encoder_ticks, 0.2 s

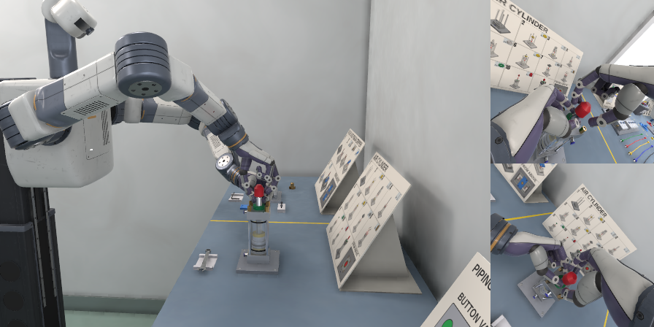R joints 113 20 -118 105 68 -51 76, 558 2 210, -1 -1 -100, 94 34 -1, 36, tips 15 22 124, 23 73 125, 7 72 125, -10 43 59, -22 40 54. L joints 81 45 -113 106 126 17 33, 561 11 179, 0 -95 -31, -100 0 0, 2, tips 17 -35 124, 17 -59 125, 7 -45 62, -10 -43 56, -22 -42 51. Torso joints 712. Base. Camera 644 -1139 517, -10 97 -20, 99 10 -1
3329,2281,703,3238,2823,1467,2912,36,15,22,124,23,73,125,7,72,125,-10,43,59,-22,40,54,2975,2563,767,3252,3477,2239,2428,2,17,-35,124,17,-59,125,7,-45,62,-10,-43,56,-22,-42,51,712,0,0,2048

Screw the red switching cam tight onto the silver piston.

3318,2330,700,3207,2967,1622,2530,35,15,22,124,23,72,126,7,72,125,-10,41,65,-21,40,58,2979,2563,765,3254,3482,2239,2426,0,22,-61,112,21,-32,113,7,-45,62,-10,-43,56,-22,-42,51,710,0,0,2048
